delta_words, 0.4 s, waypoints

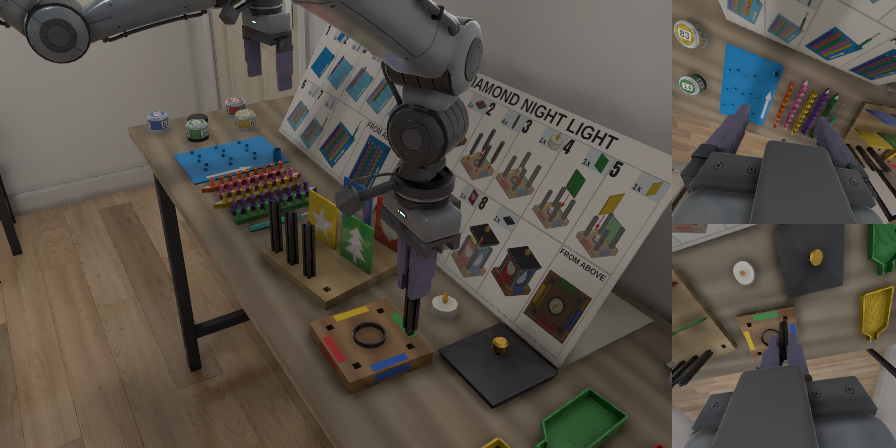R 97 465 599, 0 100 0, 44 0 -90, 13. L -130 389 1150, 0 100 0, 63 0 -77, 94. Base. Camera 592, 0 54 84, 100 0 0

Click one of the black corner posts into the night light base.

R right 2 down 8 near 3 tipaway 0 close 13 L right 0 B500500500
